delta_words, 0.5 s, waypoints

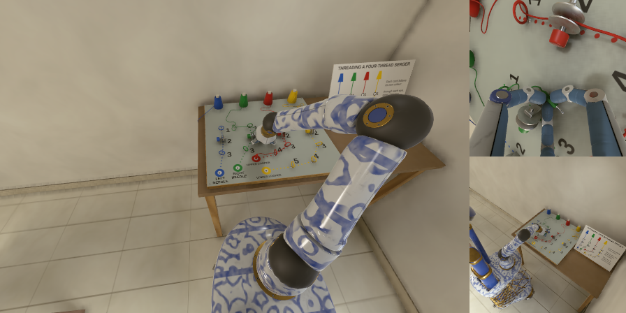R 137 595 586, 2 84 54, -4 54 -84, 10, tips 0 -12 131, 12 6 132, -12 6 132. Base. Head -6 51. Camera 1386, 0 78 62, 100 0 0

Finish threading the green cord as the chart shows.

R right 4 up 16 near 2 tipaway 0 close 2t500500500i499500499m501500499 B500500500 E501500
